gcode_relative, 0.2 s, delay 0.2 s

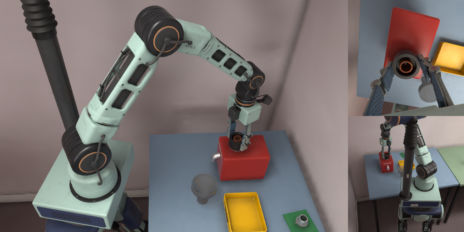R 442 295 182, 1 0 -100, 66 -75 0, 58. Base. Camera 358 -506 1049, -13 70 -70, 98 18 0

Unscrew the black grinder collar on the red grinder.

G91 G1 X0.1 Y-0.5 Z0.1 A0.0 B0.0 C23.3 S48.3
